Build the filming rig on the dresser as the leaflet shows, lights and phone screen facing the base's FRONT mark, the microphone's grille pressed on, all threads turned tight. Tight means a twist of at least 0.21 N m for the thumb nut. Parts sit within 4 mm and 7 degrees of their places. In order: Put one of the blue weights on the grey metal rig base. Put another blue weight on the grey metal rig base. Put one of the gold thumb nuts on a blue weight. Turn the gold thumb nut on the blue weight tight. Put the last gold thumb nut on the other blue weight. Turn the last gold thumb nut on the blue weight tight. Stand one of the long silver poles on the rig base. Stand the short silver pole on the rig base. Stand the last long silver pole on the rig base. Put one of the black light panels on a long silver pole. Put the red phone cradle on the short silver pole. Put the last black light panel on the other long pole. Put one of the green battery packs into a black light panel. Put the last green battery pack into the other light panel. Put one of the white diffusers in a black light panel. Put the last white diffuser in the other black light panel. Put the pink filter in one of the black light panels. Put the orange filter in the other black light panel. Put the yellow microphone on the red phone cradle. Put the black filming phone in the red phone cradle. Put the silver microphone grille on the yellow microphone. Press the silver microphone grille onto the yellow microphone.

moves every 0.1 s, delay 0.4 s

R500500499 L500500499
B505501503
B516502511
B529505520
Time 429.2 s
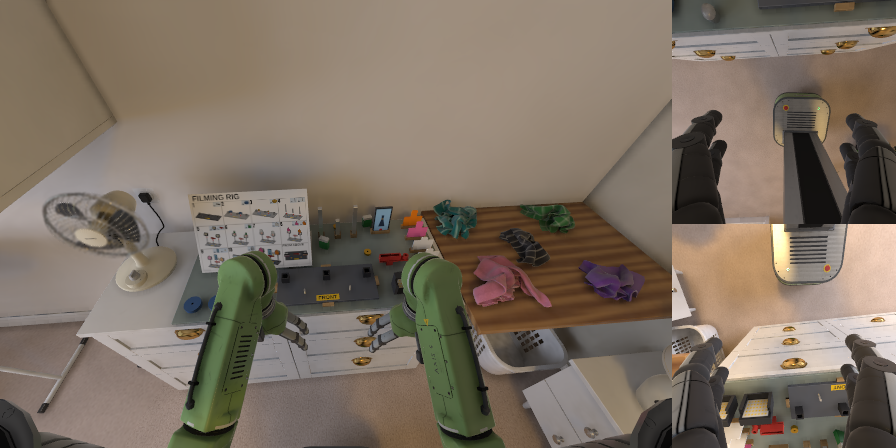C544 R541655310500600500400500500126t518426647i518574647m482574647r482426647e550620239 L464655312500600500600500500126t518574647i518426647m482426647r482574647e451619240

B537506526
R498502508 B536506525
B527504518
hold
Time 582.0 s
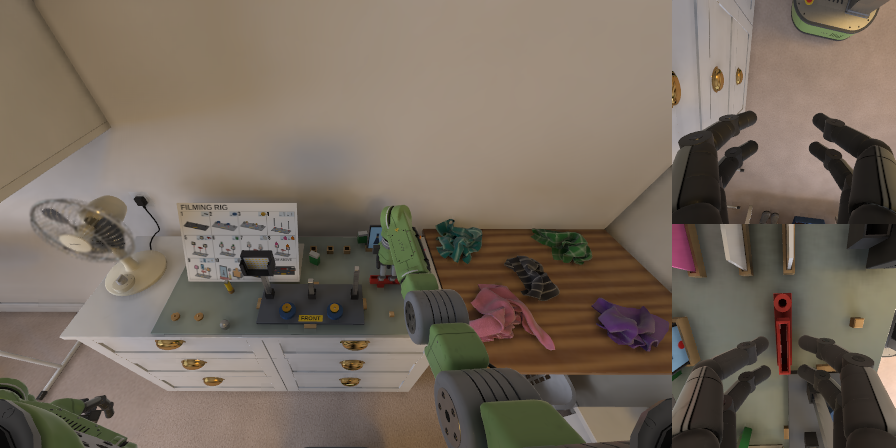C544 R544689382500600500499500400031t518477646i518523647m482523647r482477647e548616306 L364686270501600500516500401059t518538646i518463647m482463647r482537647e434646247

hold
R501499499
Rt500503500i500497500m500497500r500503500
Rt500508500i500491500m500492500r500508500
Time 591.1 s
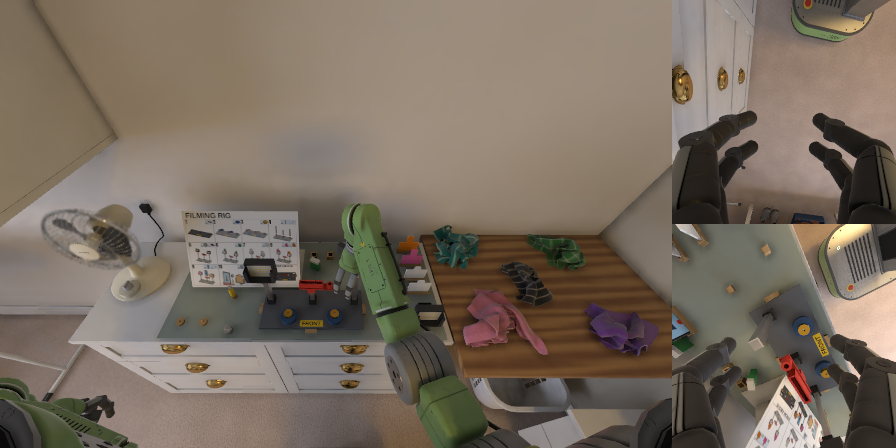C544 R522666358494600506440501420101t518441647i518558647m482559647r482441647e540625284 L364686271501600500516500401059t518538646i518463647m482463647r482537647e433646247

R557510485502526501500
R556512487502525501500
R554514488502523500500
R549518490502521500500
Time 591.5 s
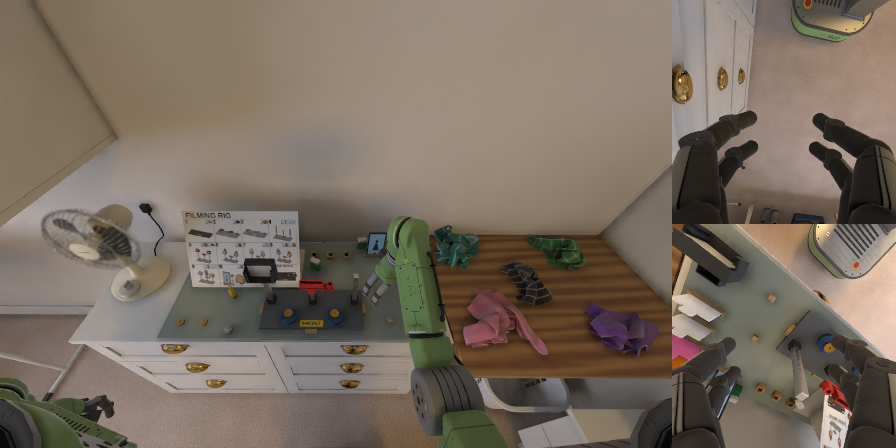C544 R544669353494599510416500446101t518441647i518558647m482559647r482441647e550632273 L364686271501600500516500401059t518538646i518463647m482463647r482537647e433646247

R543523492501519500500
R536526495501516500500
R526527498502513499500
R516525500501509499500
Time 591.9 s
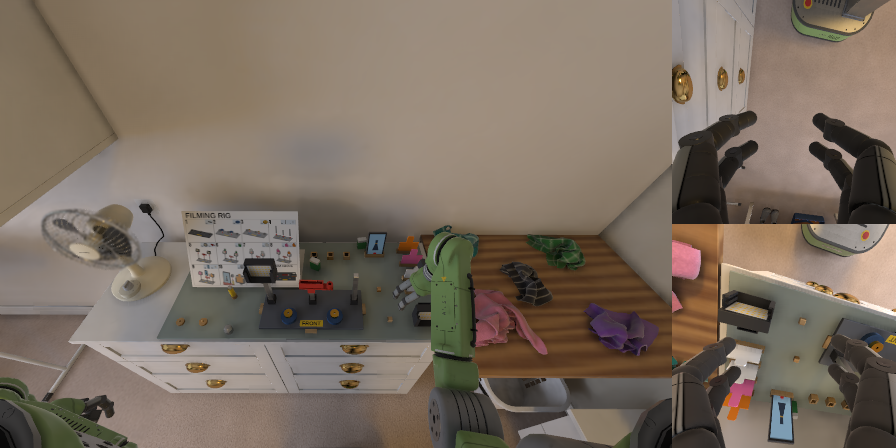C544 R567675348496599515402500479101t518441647i518558647m482559647r482441647e555637267 L364686271501600500516500401059t518538646i518463647m482463647r482537647e433646248

R507521501501505500500
R502514502
hold
R500501499
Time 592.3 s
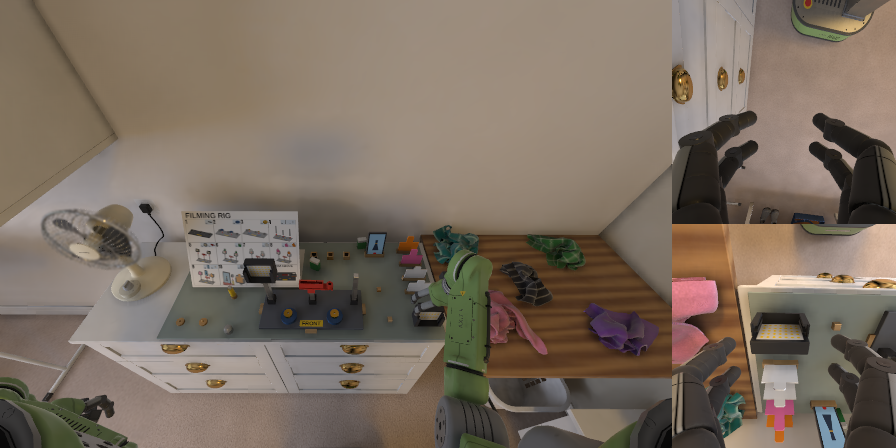C544 R579687347500599517400500499101t518441647i518558647m482559647r482441647e557641264 L364686271501600500516500401059t518538646i518463647m482463647r482537647e433646248

hold
hold
R500511501
R499522502
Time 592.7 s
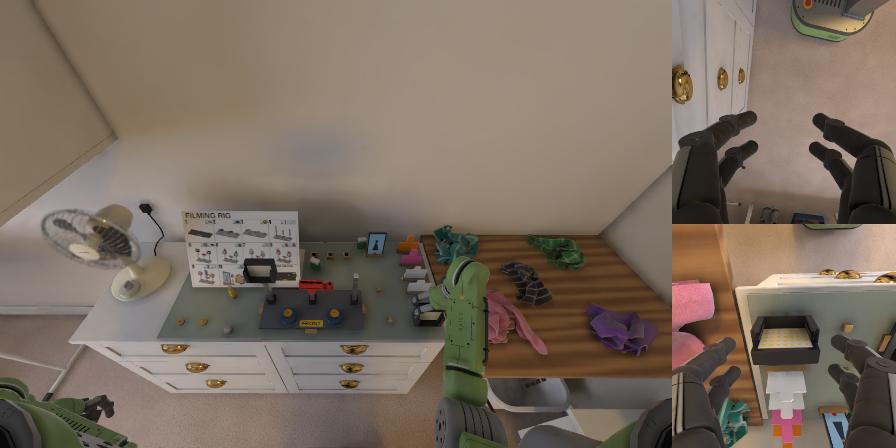C544 R579691348500598518400500500101t518441647i518558647m482559647r482441647e557642264 L364686271501600500516500401059t518538646i518463647m482463647r482537647e433646248

R500524503
R500520503500501499500t500503500i500498500m500499500r500502500
R500511501t500509500i500493500m500494500r500508500
Rt500511500i500489500m500490500r500511500
Rm500490500r500509500
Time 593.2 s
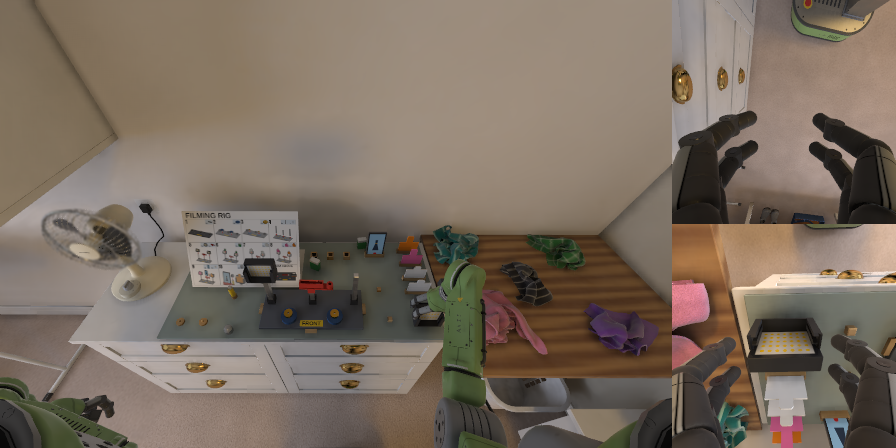C544 R579697349500598517400500500101t518441647i518558647m482559647r482441647e557643265 L364686271501600500516500401059t518538646i518463647m482463647r482537647e433646248

R501500499t500497500i500501500m500497500
Rt500500501i500492500m500494500r500508500
Rt500513500i500474498m500476499r500525498
Rt500527498i500458493m500459494r500542493
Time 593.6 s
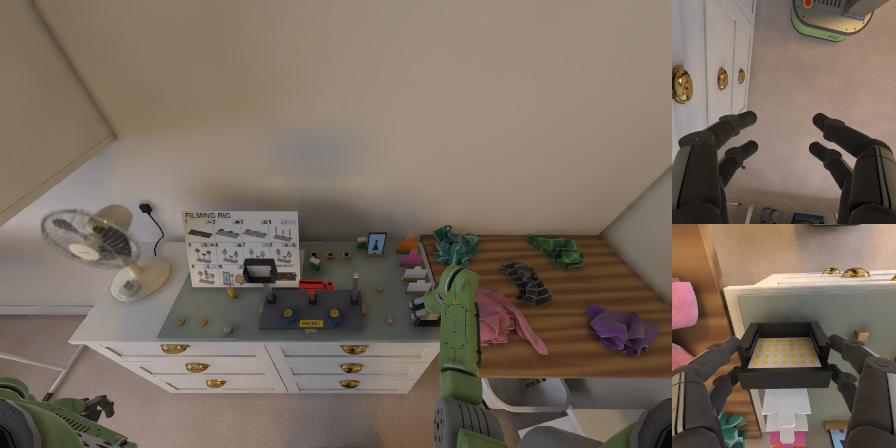C544 R579701349501599517400501501087t518449647i518552647m482553647r482449647e557643264 L364686271501600500516500401059t518538646i518463647m482463647r482537647e433646247

R500497499t500529496i500455491m500456491r500546490
R501488499r500546490
R501477500501499501500
R495468501t500527497i500457491m500458492r500544491
